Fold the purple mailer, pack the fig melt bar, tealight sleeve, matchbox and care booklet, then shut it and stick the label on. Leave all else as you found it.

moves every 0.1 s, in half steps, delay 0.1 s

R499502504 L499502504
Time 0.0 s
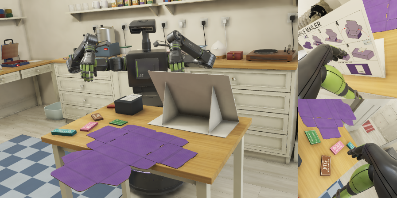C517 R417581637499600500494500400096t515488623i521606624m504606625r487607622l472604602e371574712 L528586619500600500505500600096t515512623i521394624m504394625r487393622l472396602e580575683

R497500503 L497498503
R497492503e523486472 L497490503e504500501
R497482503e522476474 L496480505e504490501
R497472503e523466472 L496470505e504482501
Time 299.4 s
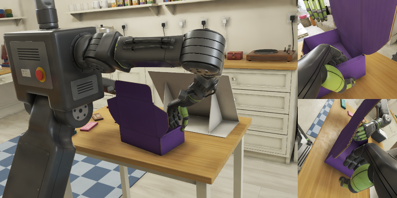C517 R518604493495600505428492569026t515526624i521567626m503567625r488568621l472570610e527524411 L467624545476585454439523575024t515473624i521434625m504433625r488433621l472431609e396565592

L507484504531494479500t500501500i500498500m500498500r500498500l500498500
L507484504532494480500t500501500m500499500
L506486505531494482500t500502500i500499500m500499500r500498500l500498500
L506486505530494480500m500499500e493462518
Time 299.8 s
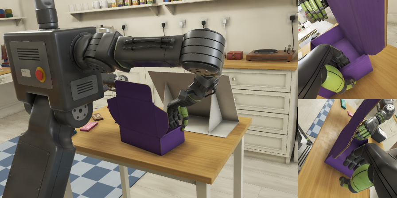C517 R518604493495600505428492569026t515526624i521567626m503567625r488568621l472570610e527524411 L470621547490596475438514577028t515474624i521432625m504432626r488431621l472429609e392559596

L505482504527494481500t500501500
L502462504519496487500
L498446506511498496500
L492456519510500503500
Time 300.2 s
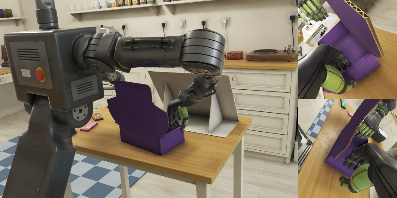C517 R518604493495600505428492569026t515526624i521567626m503567625r488568621l472570610e527524411 L472617549503600493436507577029t515475624i521431625m504431626r488430621l472428609e390551600

L487474531509500508500
L489488525506500505500
hold
hold
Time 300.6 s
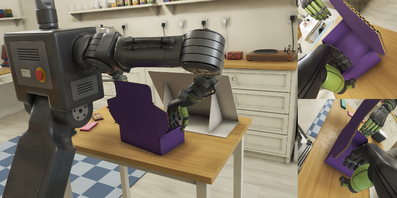C517 R518604493495600505428492569026t515526624i521567626m503567625r488568621l472570610e527524411 L470610554500600500436500577030t515475624i521431625m504431626r488430621l472428609e389545602

hold
hold
L493502496500492500500
L487506494500484500500
L487508494500482500500
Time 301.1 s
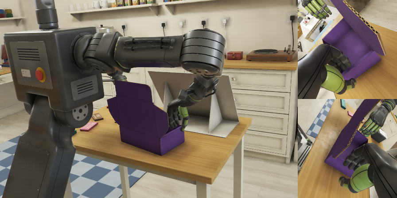C517 R518604493495600505428492569026t515526624i521567626m503567625r488568621l472570610e527524411 L470611554500600500433500574030t515475624i521431625m504431626r488430621l472428609e388545602

L488510495500486500500e493496502
L494510498
L498512499500498500500
L497518500i500499500
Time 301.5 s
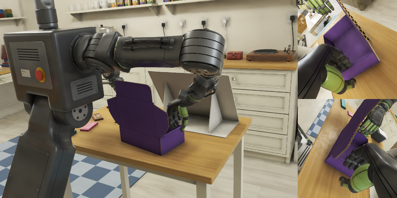C517 R518604493495600505428493569026t515526624i521567626m503567625r488568621l472570610e527524411 L468613553500600500427500568029t515475624i521432625m504431625r488430621l472428609e386544602

L496524502
Li501496501
Lm500496501
L492522504i501494502m500496502
Li500494503m499495502
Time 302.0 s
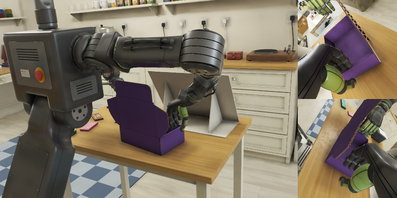C517 R518604493495600505428492569026t515526624i521567626m503567625r488568621l472570610e527524411 L469613552502600499427502568027t515475624i521434624m504433624r488430621l472428609e386545602

Li500493503
Lm499495502
L492524504i500492502
Li500491502
Lm500496502
L493518502i501490502
L493500502
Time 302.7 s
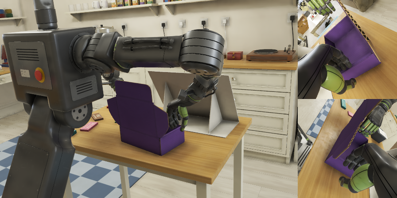C517 R518604493495600505428492569026t515526624i521567626m503567625r488568621l472570610e527524411 L469613552502600499427502568029t515475624i521433625m504431625r488430621l472428609e386545602

L498488493502500501500i501490502
L508488475494500495500i500498500m501498501
L511490468492502491500i499505499m501502499
L505496478i499506499m500503499
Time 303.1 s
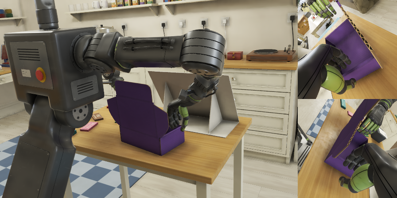C517 R518604493495600505428492569026t515526624i521567626m503567625r488568621l472570610e527524411 L470611549503600496427505568034t515476624i522425626m504427627r488430621l472428609e386545602

Lm500503499
hold
Li500501500
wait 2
L497510500
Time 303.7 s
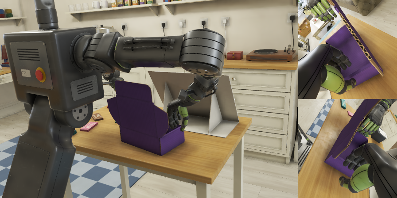C517 R518604493495600505428493569026t515526624i521567626m503567625r488568621l472570610e527524411 L471611548505600495427507568030t515476624i521430626m504431626r488430621l472428609e387547601

L497526503
L499536502
L499540502
L497542500
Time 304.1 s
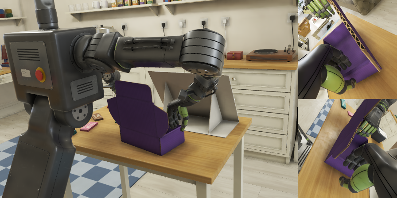C517 R518604493495600505428492569026t515526624i521567626m503567625r488568621l472570610e527524411 L471616548505600495427507568030t515476624i521431626m504431626r488430621l472428609e387549601

L497538497e505516494
L497524497e505508497
L497508500500498500500
hold
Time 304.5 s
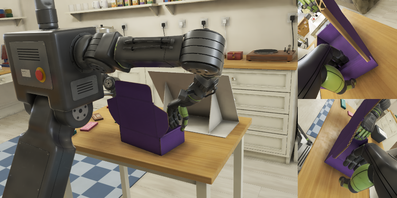C517 R518604493495600505428492569026t515526624i521567626m503567625r488568621l472570610e527524411 L471624548505600495427506568030t515476624i521431626m504431626r488430621l472428609e388553599

L497498500t500497500i500503500m500503500r500503500l500503500
Lt500495499i500504499m500502499
Lt500498500i500504500m500503500r500501500
Lt501495499i500504499m500502499r500503500l500503500
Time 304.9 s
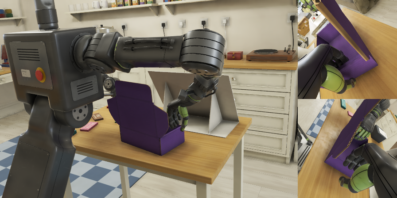C517 R518604493495600505428492569026t515526624i521567626m503567625r488568621l472570610e527524411 L471624548505600495427506568026t515473624i521433626m504433625r488432621l472430609e388553599

Lt500499500i500502500m500502500r500502500
Lt501493498i500504499m500502499r500503500
Lt500500501i500500501m500501500
Lt500496500i500502500m500501500
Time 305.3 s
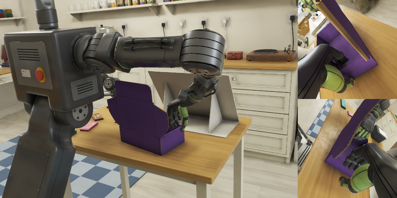C517 R518604493495600505428492569026t515526624i521567626m503567625r488568621l472570610e527524411 L471624548504600495427506568019t515469624i521437625m504435625r488435621l472433609e388553599

Lt499502501r500502500l501503500
Lt500496499i500504499m500501500r500503500
Lt500500501i500501500m500501500r500501500
Lt500496499i500502500r500501500
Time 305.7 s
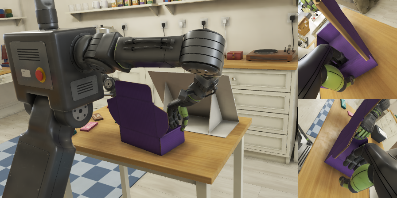C517 R518604493495600505428492569026t515526624i521567626m503567625r488568621l472570610e527524411 L471624548504600495427506568014t515467624i521440625m504436625r488438621l473436609e388553599

Lt500500501i500500501m500501501r500502500l500503500
Lt500498500i500502500m500504500r500503500
Lm500505500
Lt500494498i500504499m500502499
Lt501489496i500507498m500501499
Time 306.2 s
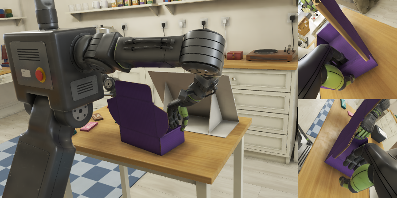C517 R518604493495600505428492569026t515526624i521567626m503567625r488568621l472570610e527524411 L471624548505600495427506568010t515465624i521441625m504440625r488440621l473439609e388553599

Lt501489496i500507498m500501499r500505500l500505500
Lt501489497i500507498
Lt502482493i499512495m500504498r500502499
Lt503475489i499515494m500505498r500504498
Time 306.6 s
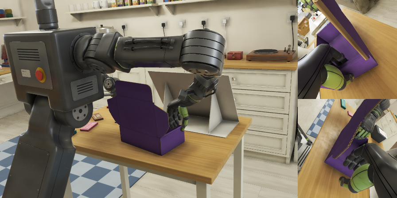C517 R518604493495600505428492569026t515526624i521567626m503567625r488568621l472570610e527524411 L471624548505600495427506568006t516463623i521443625m504441624r488442622l472442610e388553599

hold
Lr500503499l501502499
hold
Lt502477490
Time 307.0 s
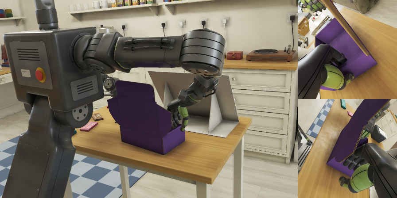C517 R518604493495600505428492569026t515526624i521567626m503567625r488568621l472570610e527524411 L471624548504600495427506568004t516462623i521443625m504442624r487443621l472443610e388553599

hold
hold
Lt501479491m500503499l499500500e495510496
Le486532488
